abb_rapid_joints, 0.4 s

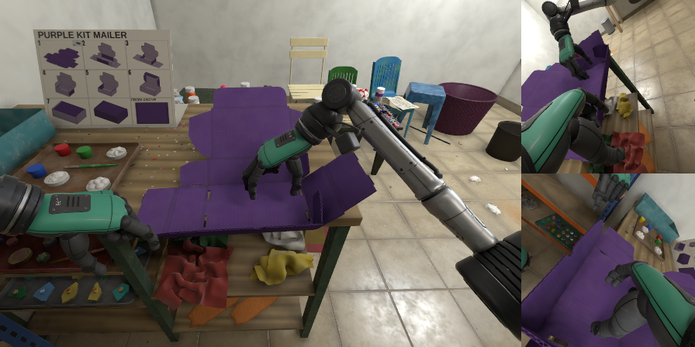R joints 71 22 -41 80 81 -91 -50, 567 -44 852, -1 2 -100, -4 100 2, 71, tips 15 6 125, 24 92 126, 6 91 125, -10 40 65, -21 39 59. L joints 19 46 7 132 82 -88 -26, 412 196 866, 4 -9 -99, -44 89 -10, 44, tips 15 -6 125, 15 -87 126, 6 -43 74, -10 -40 65, -21 -39 59. Torso joints 156. Base. Head -2 26. Camera 198 -3 1205, 77 -3 -64, -3 -100 1
T_ROB_R: MoveAbsJ [70.8,21.7,-40.8,79.6,81.0,-90.8,-49.8], vmax, fine, tool0;
T_ROB_R: g_MoveTo 70.6;
T_ROB_R: Set_thumb [15.2,5.9,125.2];
T_ROB_R: Set_index [23.7,91.6,125.6];
T_ROB_R: Set_middle [6.2,91.3,125.5];
T_ROB_R: Set_ring [-9.9,40.3,64.8];
T_ROB_R: Set_little [-21.4,39.2,58.7];
T_ROB_L: MoveAbsJ [18.9,46.3,7.0,131.9,82.3,-88.3,-25.7], vmax, fine, tool0;
T_ROB_L: g_MoveTo 44.2;
T_ROB_L: Set_thumb [15.2,-5.8,124.9];
T_ROB_L: Set_index [15.2,-86.7,126.1];
T_ROB_L: Set_middle [6.4,-43.4,73.6];
T_ROB_L: Set_ring [-10.2,-40.1,65.1];
T_ROB_L: Set_little [-21.3,-38.9,58.8];
Set_torso [156.2];
Set_base [0.0,0.0,0.0];
Set_head [-1.6,25.7];

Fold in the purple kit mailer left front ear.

T_ROB_R: MoveAbsJ [66.8,21.7,-41.8,78.3,79.2,-87.0,-53.4], vmax, fine, tool0;
T_ROB_R: g_MoveTo 79.5;
T_ROB_R: Set_thumb [15.2,-0.5,124.4];
T_ROB_R: Set_index [23.7,94.3,125.0];
T_ROB_R: Set_middle [6.2,94.3,125.5];
T_ROB_R: Set_ring [-9.9,40.5,65.6];
T_ROB_R: Set_little [-21.1,39.2,59.5];
T_ROB_L: MoveAbsJ [20.3,45.9,2.2,127.8,81.2,-87.3,-31.0], vmax, fine, tool0;
T_ROB_L: g_MoveTo 51.2;
T_ROB_L: Set_thumb [15.1,-1.5,124.1];
T_ROB_L: Set_index [15.3,-92.2,125.3];
T_ROB_L: Set_middle [6.4,-43.7,74.4];
T_ROB_L: Set_ring [-10.0,-40.2,65.9];
T_ROB_L: Set_little [-21.0,-38.9,59.0];
Set_base [-0.1,0.0,0.0];
